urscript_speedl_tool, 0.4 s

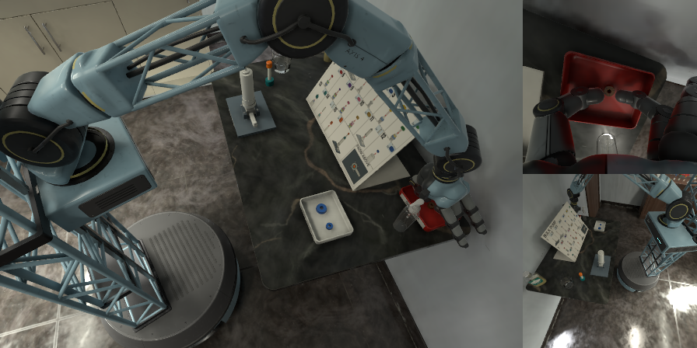R 458 788 402, 24 97 3, 50 -10 -86, 17, tips 0 -21 158, 30 125 157, 0 19 160, -30 124 158. Camera 1551, -3 83 55, 100 4 0

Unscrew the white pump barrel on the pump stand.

speedl(in_tool([0.015, 0.006, -0.119, 0.03, -0.07, 0.00]), a=5)
rq_move(227)
set_thumb([0.000, 0.000, 0.000])
set_index([0.000, 0.005, -0.006])
set_middle([0.000, 0.000, 0.000])
set_ring([0.000, 0.000, 0.000])
